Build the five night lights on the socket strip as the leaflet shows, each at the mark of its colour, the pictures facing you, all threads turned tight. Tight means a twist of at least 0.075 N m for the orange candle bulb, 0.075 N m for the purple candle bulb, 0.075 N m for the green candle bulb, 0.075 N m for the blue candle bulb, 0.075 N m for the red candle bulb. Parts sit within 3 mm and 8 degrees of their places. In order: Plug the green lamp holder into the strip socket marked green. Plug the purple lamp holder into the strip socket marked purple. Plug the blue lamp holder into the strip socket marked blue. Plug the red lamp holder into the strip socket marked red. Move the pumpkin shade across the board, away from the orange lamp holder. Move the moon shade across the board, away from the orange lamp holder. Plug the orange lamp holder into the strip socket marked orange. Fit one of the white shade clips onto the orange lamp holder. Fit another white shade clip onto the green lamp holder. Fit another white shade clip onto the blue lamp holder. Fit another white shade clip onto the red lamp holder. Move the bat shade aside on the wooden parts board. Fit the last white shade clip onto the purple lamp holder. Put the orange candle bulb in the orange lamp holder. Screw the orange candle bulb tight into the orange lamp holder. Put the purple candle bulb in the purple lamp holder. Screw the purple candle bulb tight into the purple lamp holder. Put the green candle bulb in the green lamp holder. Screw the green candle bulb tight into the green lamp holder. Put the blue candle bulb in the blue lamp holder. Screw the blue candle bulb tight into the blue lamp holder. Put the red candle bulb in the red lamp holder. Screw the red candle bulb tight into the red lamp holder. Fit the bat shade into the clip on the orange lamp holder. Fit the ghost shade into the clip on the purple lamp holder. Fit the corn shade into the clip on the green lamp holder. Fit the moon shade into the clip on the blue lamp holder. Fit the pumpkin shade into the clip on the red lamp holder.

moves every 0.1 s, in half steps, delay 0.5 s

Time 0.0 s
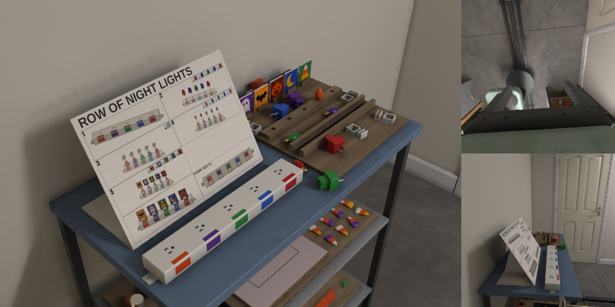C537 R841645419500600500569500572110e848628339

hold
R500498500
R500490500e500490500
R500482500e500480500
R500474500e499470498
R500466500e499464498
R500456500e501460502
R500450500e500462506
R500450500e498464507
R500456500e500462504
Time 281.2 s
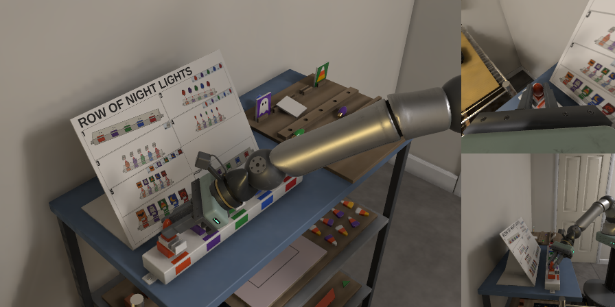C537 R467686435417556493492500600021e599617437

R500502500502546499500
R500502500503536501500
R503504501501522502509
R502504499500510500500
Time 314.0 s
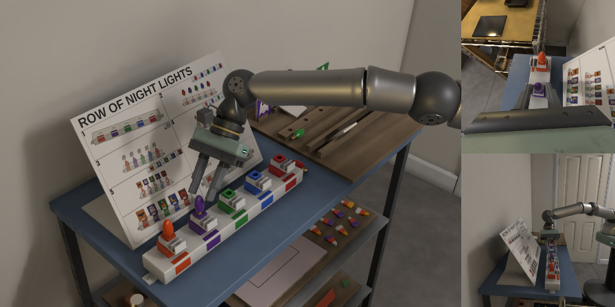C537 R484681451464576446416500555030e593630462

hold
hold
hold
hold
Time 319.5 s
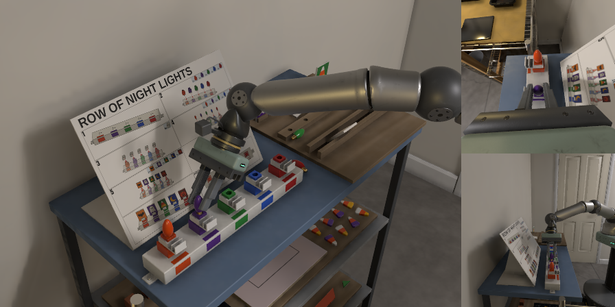C537 R482684449456576453427500568020e595622458

R502510506499566496500e512542403
R502510506499566498500
R501510504501566497500
R501510504501566497500
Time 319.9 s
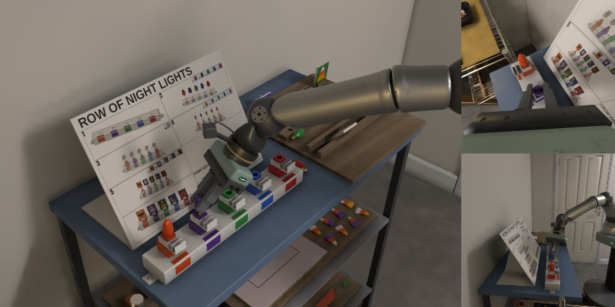C537 R482684450439576479467500594020e601611442

R501510504502566499500
R501508502500564500500
R503508501500558500500
R503510501500544500500
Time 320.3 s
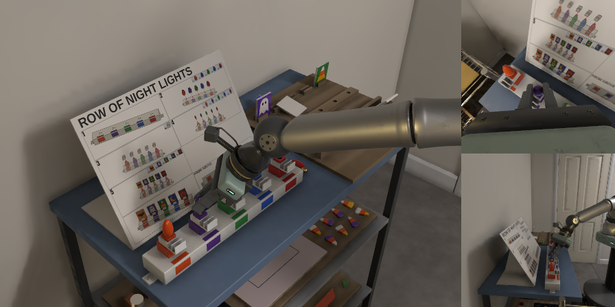C537 R482684451436577506510501600020e604617422

R503510501500530500510
R500510500499516498500
R500506500
hold
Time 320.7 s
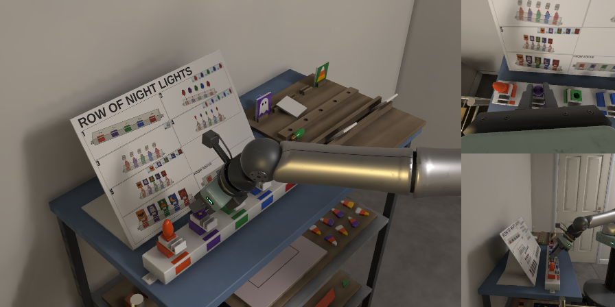C537 R483684451447577536556500583020e602635415

R499498498500498500500
R497500499500486500500
R497498499498472501500
R499496496498450501500e533452446
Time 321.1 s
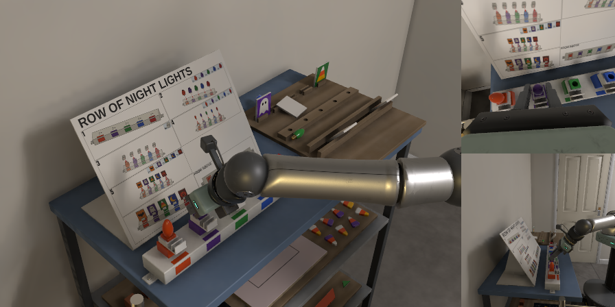C537 R483686452460577550578499563030e597643423

R497500499500430500500
R499500498500424500500
R501502497500424500500
R501502497500424500500
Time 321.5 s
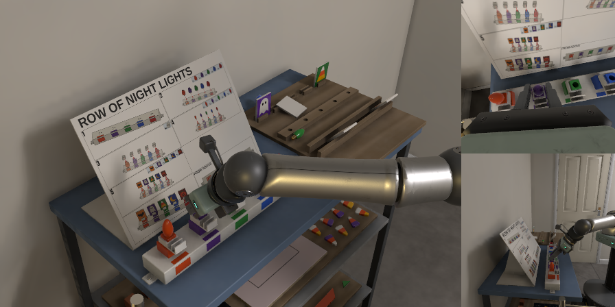C537 R483686452458577548575499566030e598642421

R500500494500424500500
R500496494500420500500e483466605
R500496496500414500500
R500498496500412500500
